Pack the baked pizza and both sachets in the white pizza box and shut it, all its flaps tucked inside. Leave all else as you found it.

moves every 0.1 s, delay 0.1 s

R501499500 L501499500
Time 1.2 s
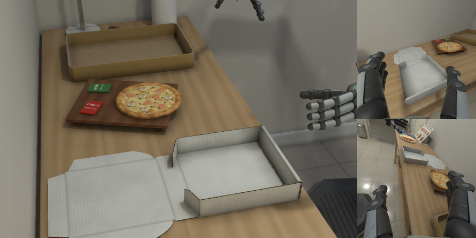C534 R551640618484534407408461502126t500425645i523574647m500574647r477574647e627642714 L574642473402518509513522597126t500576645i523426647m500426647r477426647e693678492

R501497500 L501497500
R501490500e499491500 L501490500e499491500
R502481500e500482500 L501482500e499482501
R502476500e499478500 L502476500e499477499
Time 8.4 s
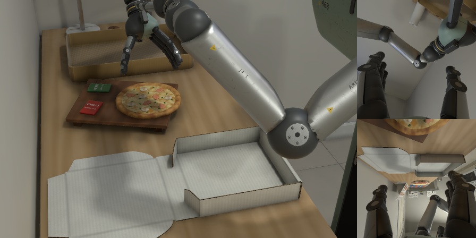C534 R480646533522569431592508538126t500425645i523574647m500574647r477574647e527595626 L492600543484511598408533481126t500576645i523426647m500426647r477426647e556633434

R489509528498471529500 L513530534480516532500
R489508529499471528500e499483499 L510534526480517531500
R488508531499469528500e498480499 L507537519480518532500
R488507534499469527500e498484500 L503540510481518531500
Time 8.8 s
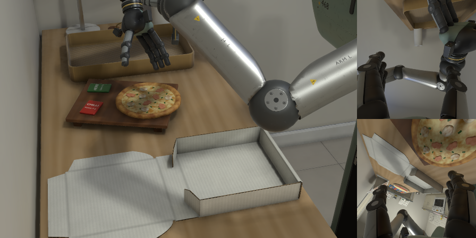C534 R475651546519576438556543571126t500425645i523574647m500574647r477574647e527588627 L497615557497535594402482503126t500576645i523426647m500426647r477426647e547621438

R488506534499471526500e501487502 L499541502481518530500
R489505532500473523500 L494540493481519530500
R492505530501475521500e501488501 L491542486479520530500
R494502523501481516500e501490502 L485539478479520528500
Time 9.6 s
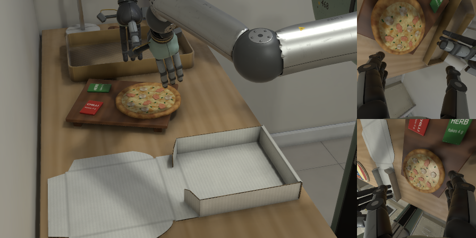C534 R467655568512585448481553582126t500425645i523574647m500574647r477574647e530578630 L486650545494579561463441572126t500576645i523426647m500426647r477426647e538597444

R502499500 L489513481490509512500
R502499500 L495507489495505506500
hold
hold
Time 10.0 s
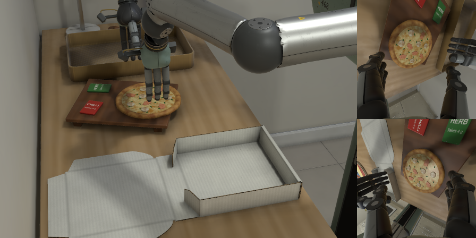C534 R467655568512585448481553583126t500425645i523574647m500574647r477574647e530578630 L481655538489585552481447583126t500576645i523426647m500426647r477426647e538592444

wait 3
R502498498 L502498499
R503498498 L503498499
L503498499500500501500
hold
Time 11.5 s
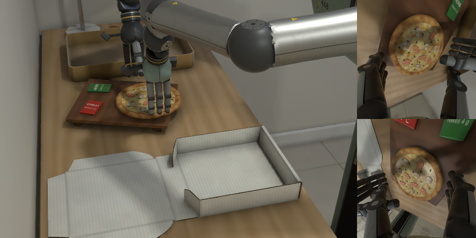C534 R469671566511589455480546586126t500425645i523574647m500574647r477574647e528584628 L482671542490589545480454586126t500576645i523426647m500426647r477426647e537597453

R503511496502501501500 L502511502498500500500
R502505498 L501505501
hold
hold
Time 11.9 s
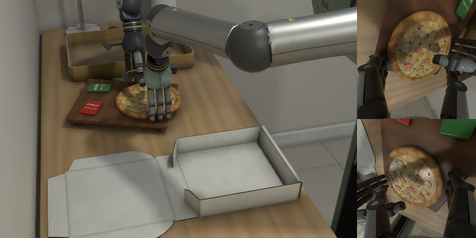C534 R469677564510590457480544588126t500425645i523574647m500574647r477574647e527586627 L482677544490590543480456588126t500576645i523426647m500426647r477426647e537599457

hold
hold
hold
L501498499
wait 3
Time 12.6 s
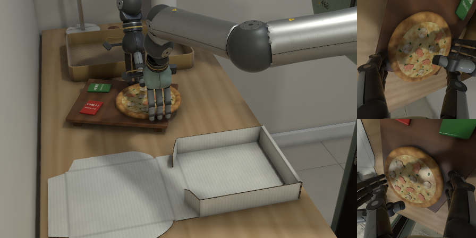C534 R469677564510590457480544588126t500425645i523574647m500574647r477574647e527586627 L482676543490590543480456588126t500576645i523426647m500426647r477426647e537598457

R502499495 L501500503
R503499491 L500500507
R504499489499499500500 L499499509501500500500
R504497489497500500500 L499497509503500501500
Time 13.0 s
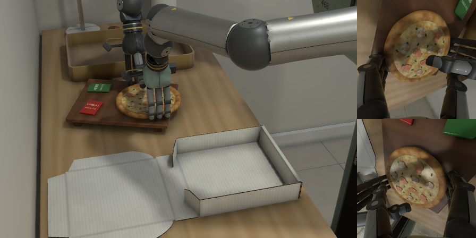C534 R470677562510590457480544588126t500425645i523574647m500575646r477576646e527586626 L482677546490590543480456588126t500576645i523425646m500425646r477426647e537598459

R504494491493500498500 L500494507507500502500
R503492494488500497500m500495502r500493503 L501491504512500503500i500506502m500505502
R502488495486500497500m500492503r500490504 L501488503514500504500i500509504m500508503
R502484495487500498500m500489505r500488505 L501483503513501504500i500511505m500510504r500503501e505515478
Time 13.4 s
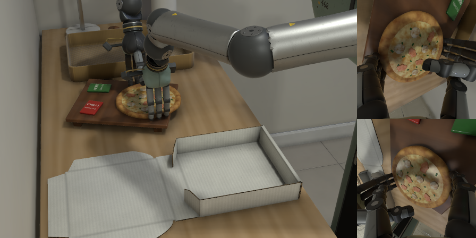C534 R470675561512585448481553583126t500425645i523576646m500582643r477582643e527587627 L481675547488585551480447583126t500576645i523418643m500418643r477423645e538601455

R503477494491500498500i500497501m500487505r500485506 L501476505509501502500i500514506m500513505r500505502e503504488
R504472493i500496502m500485506r500483507 L502471507505501501500i500516506m500515506e500493496
R503470493i500495502m500483507r500481508 L501468507i500518507m500517507r500507503
R503474492i500495502m500482507r500480508 L502473507i500519507m500518507r500507503
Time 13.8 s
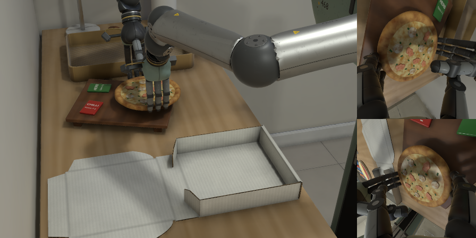C534 R470665561513580442482560578126t500424645i523577646m500582643r477582643e530586630 L481666547486581557481441578126t500576645i523418643m500418643r477423645e539602448

R503483492i500495502m500481507r500479508 L501482507i500520508m500519507r500507503
Ri500495502m500481507r500478508 Li500521508m500519507
Rm500480507r500477508 Li500521508m500520507r500506502
Rm500480507r500477507 Li500522507m500520507
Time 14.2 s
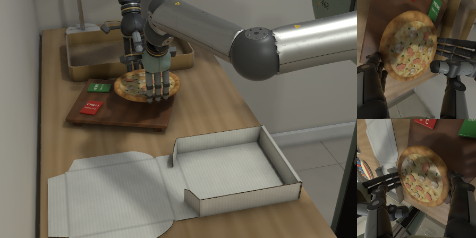C534 R470661561513581442482559579126t500424645i523574647m500578645r477579645e530583631 L481661547487581557481441579126t500576645i523422645m500422645r477426647e538598448

Rm500480507r500477507
Rr500477507 L502496506i500521506m500519506
R508497486i500501500m500481506 L507496500i500521506m500519506
R516498476i500503499r500478506 L514497490r500501501
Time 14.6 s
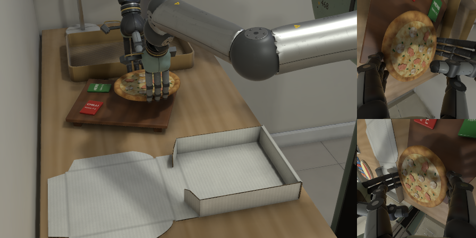C534 R470660561513580442482559578126t500424645i523571648m500574647r477575646e530583631 L481661547486581557481441579126t500576645i523425646m500426646r477429648e538598448

R525498464 L523497478i500520506
R533497453 L532497467r500497499
R537497448 L536497461504501501500
R539498446m500485504e498506496 L538497459
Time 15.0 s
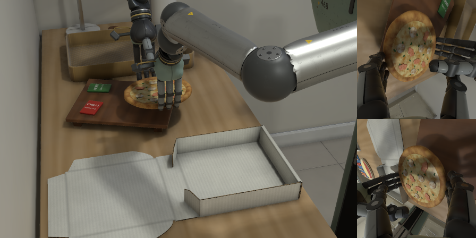C534 R480661547514581442482559578126t500424645i523574647m500572648r477573647e531585632 L491661533486581557481441579126t500576645i523427647m500428647r477429648e542601433

R539498447e494505493 L538498459i500517505m500515504r500498499
R539498447m500487503r500482505e491507489 L537498459m500514504
R539498446m500488503e487508484 L537498458i500516505m500513504
R539498447497500500500m500489503r500484505 L537498459m500512504
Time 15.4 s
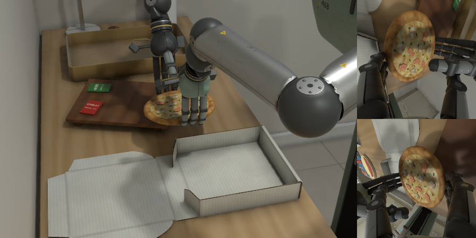C534 R496661526514580442482559578126t500424645i523574647m500570648r477571647e529587630 L507661513486580558481440578126t500576645i523428647m500429648r477426647e554603410

R540498446m500490503 L538498458i500515504m500511503
R540499447m500491503r500485505 L538499458i500515504m500511503
R539498447m500492502r500485504 L537498457i500514504m500510503
R539498447m500492502r500485504 L538498457i500513504m500509502
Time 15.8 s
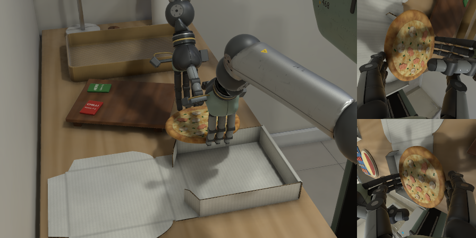C534 R511661505514580442482560578126t500424645i523574647m500571648r477572648e523590620 L522661492486580558481440578126t500576645i523429648m500430648r477426647e571603392

R537500450m500493502r500486504e482508460 L536501460i500512504m500508502
R534504454m500494502 L533505464m500507502
R527512465499500500500m500495502r500487504 L525513475501501500500i500512503m500507502
R517522478500501500500 L514523488500501500500m500507502
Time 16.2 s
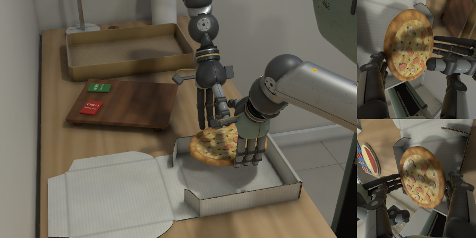C534 R525663486514580442481560578126t500424645i523574647m500570648r477572648e515593604 L536663474486580558481440578126t500576645i523428648m500429648r477426647e594600378

R508529488501501500500m500496502r500488504 L506530499498502499500i500511503m500506502
R503530493502501501500r500488504 L502531505497501499500
R502526495502500501500m500496501r500488503 L500526507497501500500i500510503m500505502
R503520496502500501500m500496501 L501521506498501500500m500504502
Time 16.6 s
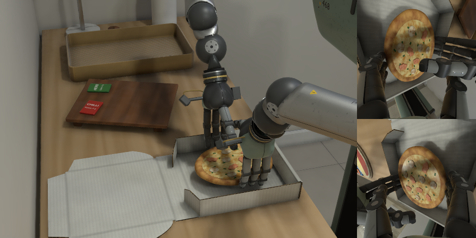C534 R528676482513583446481555581126t500424645i523574647m500572648r477573647e513599595 L538676471487583554481444581126t500576645i523428647m500429648r477426647e597604378

R503513496501501501500m500497501 L502514505498501500500i500509503m500504501
R503509497r500488503 L502509505m500504501
R502507499504500501500m500498501 L501507503495500499500m500504501
R500506502511500502500m500498501 L501507500489500497500i500509503m500503501
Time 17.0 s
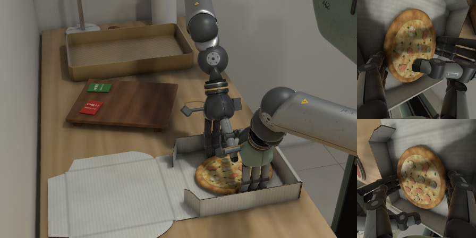C534 R528683481512586450480552583126t500425645i523574647m500572648r477572647e513602591 L538682472488586550480448583126t500576645i523427647m500428647r477426647e595607380

R499499504512501503500m500499500r500491503 L501499497488501497500
R498488505509501503500m500502499r500495502 L502487496491500498500i500505502m500499500
R499475505m500503499r500501501 L502474497495500499500i500498499m500497499
R500465504m500504499r500509498e497475499 L502464498i500492498m500496499e492478499
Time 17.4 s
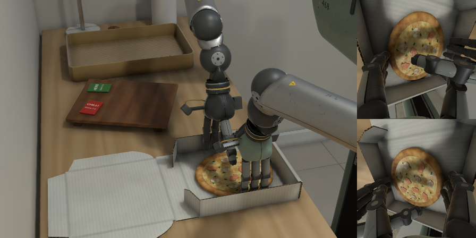C534 R527681483508592463479538590126t500424645i523574647m500571648r477563650e510597582 L539680470491592538479461590126t500576645i523435650m500430648r477426647e587606383

R491466501501500500500r500510497 L490466497499501500500i500492497m500497499e490479500
R477476496501501500500 L473477494i500494498
R463487491r500504498 L458488492500502499500e477486510
R452494488500502499500 L449495490e473485513
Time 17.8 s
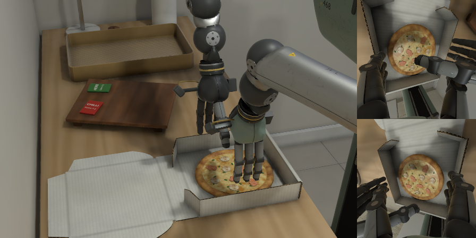C534 R521668482508593464480537591126t500425645i523574647m500574647r477572648e509588581 L531668468492593537480462590126t500575645i523427647m500426647r477426647e582598383

R448497487 L446497490500502500500
R448497487499502501500 L447497489500502501500
R449497487499503501500 L448497490500502501500e470487521
R450497488500503501500 L448497490499502501500e468483525
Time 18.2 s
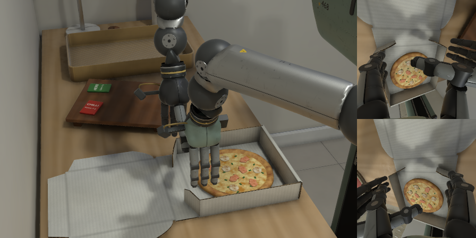C534 R497667476507593463483538591126t500424645i523574647m500574647r477574647e509585575 L507667463494592538483462591126t500576645i523427647m500426647r477426647e571594390

R464497492 L461497492499501501500e475489521
R484498497 L483498497
hold
hold
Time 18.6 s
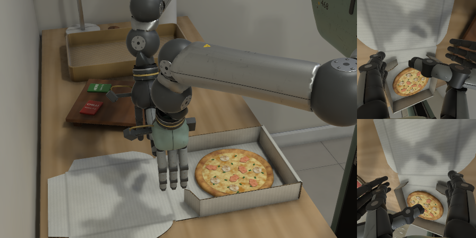C534 R484667473507593463484537591126t500424645i523574647m500574647r477574647e509584567 L493666460494593537484462591126t500576645i523427647m500426647r477426647e561588398

hold
hold
hold
R500500502 L500501503
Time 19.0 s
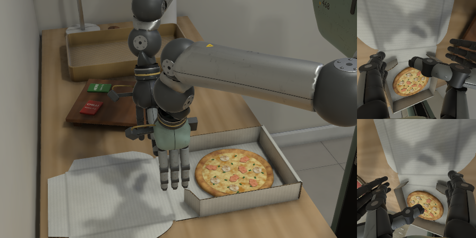C534 R485666473506593463484537591126t500424645i523574647m500574647r477574647e509584568 L493666460494593537484463591126t500576645i523427647m500426647r477426647e562589398

R500500502
hold
hold
hold
R501510501 L501510501
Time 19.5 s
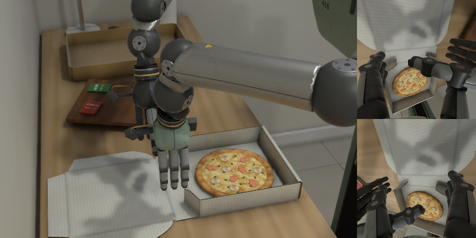C534 R484667474506593463484537591126t500424645i523574647m500574647r477574647e509584568 L493667461494593537484463591126t500576645i523427647m500426647r477426647e561589398

R501520501 L501521502
R504525500 L504526505
R508521498 L507522509
R518513497 L515514514
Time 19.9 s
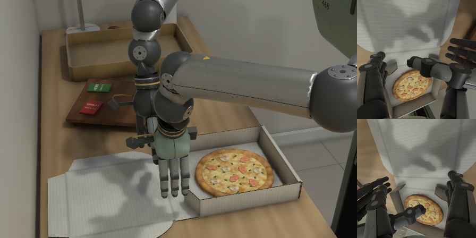C534 R485674473506593463484537591126t500424645i523574647m500574647r477574647e509588567 L494674462494593537484463591126t500576645i523427647m500426647r477426647e561593399

R527504498 L522504516
R531500503 L528499513
R529499509 L530499507
R522499515 L527500499
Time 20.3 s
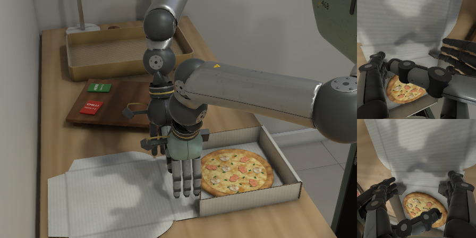C534 R494678472506593463484537591126t500424645i523574647m500574647r477574647e509591569 L502678467493593537485463591126t500576645i523427647m500426647r477426646e564596396

R515499518 L521500492
R509499518 L515499490
R505499515r500502499 L510498491
R502496509r500503499 L506496495
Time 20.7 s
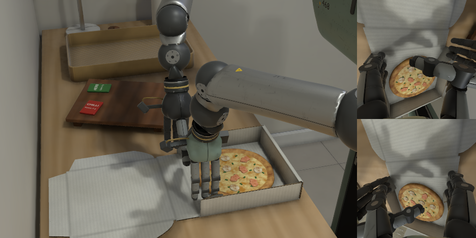C534 R501678479506593463484537591126t500424645i523574647m500574647r477572647e509592577 L511678465493593537484462591126t500576645i523427647m500426647r477427647e571596391

R501491503 L503491499
R501482499 L501482502
R502474497r500504498 L499473504r500496499
R502469498 L499469503r500497499
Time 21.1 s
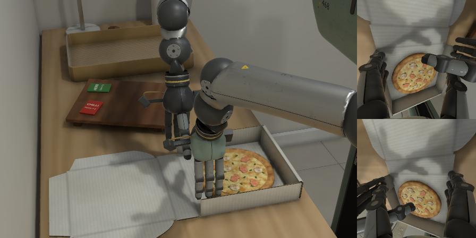C534 R502674480506593463484537591126t500424645i523574647m500574647r477573647e509590579 L513674463494593537484462591126t500576645i523427647m500426647r477428647e572595389

R501471501r500501499 L501472501r500499500
R500483502r500499500 L501483500r500501500
Rr500498501 L501494501
hold
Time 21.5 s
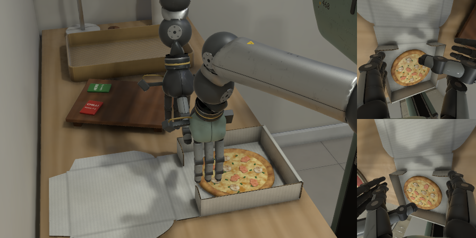C534 R502663480506593463484537591126t500424645i523574647m500574647r477575646e509584579 L512664464493593537484462591126t500576645i523427647m500426647r477425647e572590389

hold
hold
hold
hold
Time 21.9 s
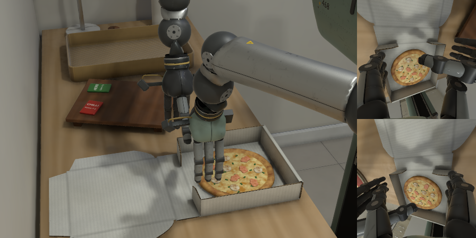C534 R502663480506593463484537591126t500424645i523574647m500574647r477574647e509584579 L512664464494593537484462591126t500576645i523427647m500426647r477426647e572590389

Ri500502499r500502499
Ri500510495r500510495
Ri500520489r500514493
Rr500519490
Ri500514492r500519488
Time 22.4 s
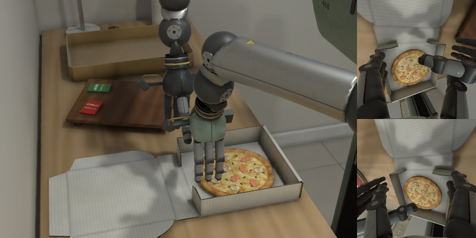C534 R502663480506593463484537591126t500424645i523582643m500574647r477581643e509584579 L512664464494593537484462591126t500576645i523427647m500426647r477426647e572590389

Ri500512491r500516489
Ri500509492
Ri500505495
hold
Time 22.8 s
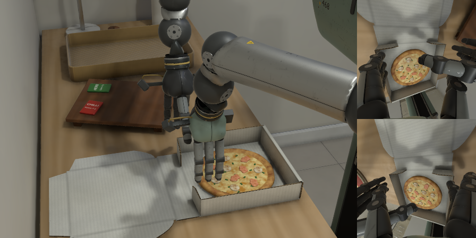C534 R502663480506593463484537591126t500424645i523598633m500574647r477601631e509584579 L512664464494593537484462591126t500576645i523427647m500426647r477426647e572590389

Lr500498499
Lr500490495
Ri500504496 Lr500486493
Lr500481490
Lr500481488
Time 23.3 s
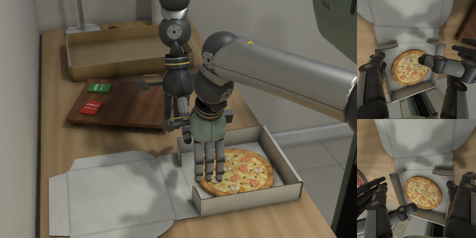C534 R502663480506593463484537591126t500424645i523598633m500574647r477602629e509584579 L512664464494593537484462591126t500576645i523427647m500426647r477419643e572590389

Lr500485489
Ri500504496 Lr500491492
Lr500495496
Ri500505495
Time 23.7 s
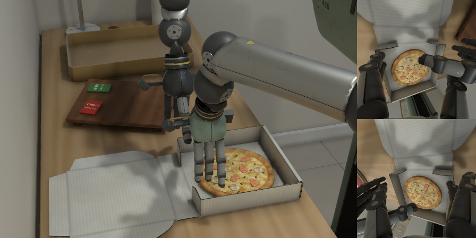C534 R502663480506593463484537591126t500424645i523598634m500574647r477602629e509584579 L512664464494593537484462591126t500576645i523427647m500426647r477400631e572590389

R499499503499504499500t500504500m500496500 L498499497500499502500t500496500i500503500m500504500
R495500507499510497500t500507500m500493500 L492499490500499505500t500493500i500507500m500507500
R491501511498518496500t500510500m500490500 L486498482499498508500t500490500i500510500m500510500
R488501515497526495500t500511499m500490499 L480498475499496512500t500489499i500510499m500510499
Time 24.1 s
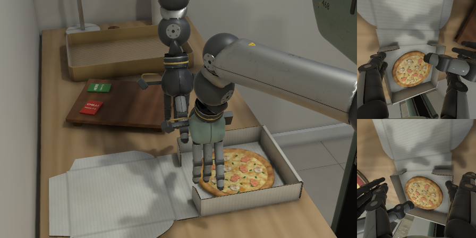C534 R501663481505592462491538592124t500428645i523598633m500570648r477602629e509585581 L510664461490592537485462591124t500572645i523430647m500430647r477397629e574590388

R485501517497531494500t500509499m500490499 L476498471500496514500t500490499i500510499m500510499
R483501518497533493500t500508499m500490499 L474498468500496516500t500492499i500510499m500510499
R482501518497533493500t500506500m500490500 L472498466499495517500t500494500i500510500m500511500e522503489
R483502519497534492500t500506500m500490500 L472499465499494517500t500494500i500511500m500511500e522504490
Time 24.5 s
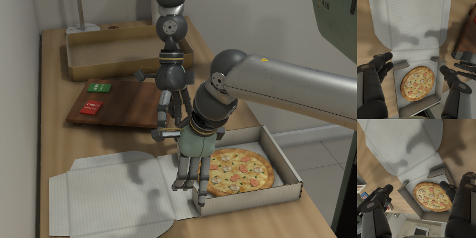C534 R494664488496590457535541584100t500439645i523598633m500557647r477602629e511589591 L499663449470588536488459591100t500560645i523443647m500443646r477397629e582591383

R483501518497534493500t500507500m500489499 L473498467499495516500t500493500i500511500m500512500e519505492
R483502519497534493500t500508500m500488494 L475499468499495515500t500492500i500512500m500512500
R482501518496534493500t500508500e503503509 L479499474500496513500t500491500i500505500m500505500
R482501518496534493500t500509500 L485498481500497510500t500491500i500505500m500505500
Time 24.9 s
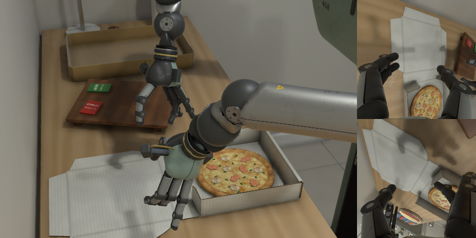C534 R485665496484589458576538553080t500446645i523598633m500544645r477602629e513593598 L486663434448579532491458590080t500554645i523456647m500456646r477397629e591593379

R482501519497535493500t500509497m500498496 L491499489500498507500t500491500i500504500m500503500
R483502518497535493500t500509494 L497499496t500490500
R482501518497535493500t500503497m500498499 Lt500498500i500504500m500504500
R482501518497535492500t500504502i500503497m500491498r500498501 Lt500490499i500510499m500510499r500503503
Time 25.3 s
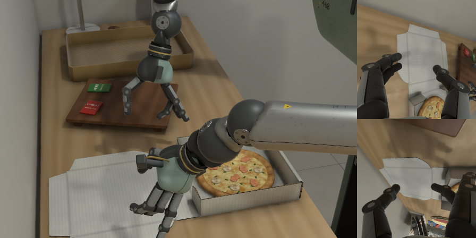C534 R477666503474590464595530505064t500456643i523598633m500538639r477602629e514595601 L481662428439573530492457590066t500545645i523461647m500461646r477397629e594594378

R482501518497534492500t500501498i500505496m500501500r500500499 Lt500499500i500501500m500501500r500501500
R482501517497534493500t500503498m500499500r500500499 Lt500497500i500501500m500501500
R482501518497533493500t500506497i500503498m500495499r500498502 Li500495500m500495500r500498498
R481501519497531493500t500500497i500503497m500502500r500501499e497492493 Lm500497500
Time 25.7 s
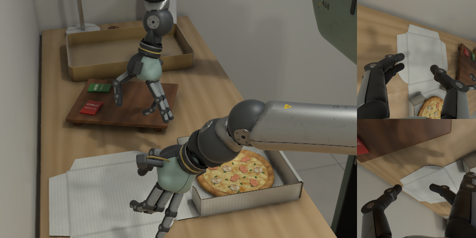C534 R469667511469591474588517455058t500459641i523600632m500536639r477601630e514596600 L481662428439573530492456590057t500540645i523465646m500465646r477400631e594594378

R477503522498521494500t500500497r500501500e498488498
R472504527499509494500e500492503
R466506533499495494500m500503500
R462508537499482495500
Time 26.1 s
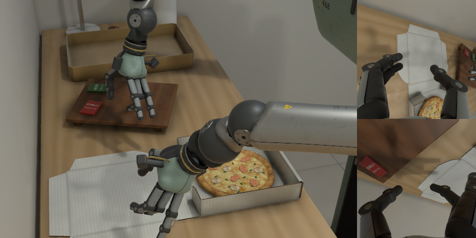C534 R458668521471594481570507429058t500461638i523602630m500536638r477603629e513593599 L482662428439573530492456590059t500540645i523462646m500463646r477397629e594595378

R461509538498476496500
R463509536498475497500
R467507530499477498500e491489467
R474505524500481498500e490489455
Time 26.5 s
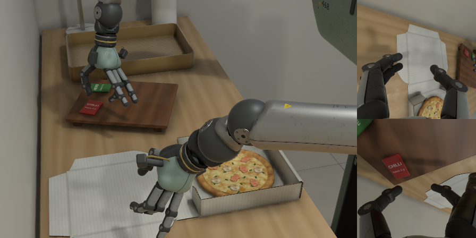C534 R442673537486595472589500454059t500461637i523602629m500538638r477602629e513592598 L481662429439573530492457590059t500540645i523462646m500463646r477397629e594595378

R483500516500488500500e492496463
R494499507 L501499500
hold
R503500502500500500500
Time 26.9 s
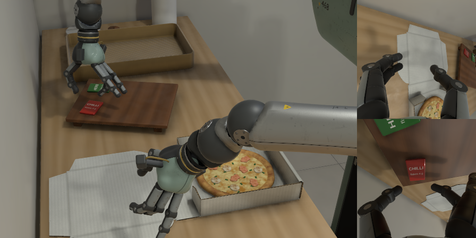C534 R433674543493595470596499472059t500461637i523602629m500538638r477602629e510589586 L481662428439573530492456590059t500540645i523462646m500463646r477397629e594594378

hold
hold
R503511500
R505521501
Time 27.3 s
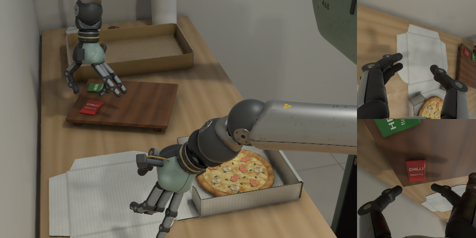C534 R434674544493595470596499473059t500461637i523602629m500538638r477602629e510589586 L481662428439573530492457590059t500540645i523462646m500463646r477397629e594594378

R505524502500499500500
R504521502
R503517501
R503512500
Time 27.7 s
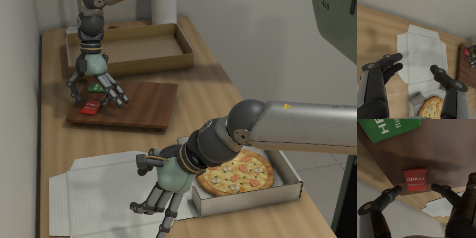C534 R434684544493595470596499473059t500461637i523602629m500538638r477602629e510594584 L481662428439573530492457590059t500540645i523462646m500463646r477397629e594594378

R503506500
hold
Rt500498501
hold
